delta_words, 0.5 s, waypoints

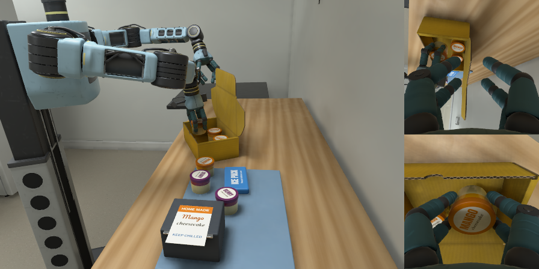R -38 390 1037, 12 99 3, -27 0 96, 39, tips 19 -27 131, 19 28 131, -19 29 131, -19 -28 131. L 15 243 1215, 23 83 -51, 91 0 41, 30, tips 19 23 131, 19 -23 132, -19 -23 131, -19 23 131. Base. Camera 474, -2 38 92, 100 6 0

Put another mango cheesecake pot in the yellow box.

R left 1 down 48 tipaway 0 close 15t500507499i500487497m500486497r500513497 L right 0t500500500i500499500m500500500r500500500 B500500500
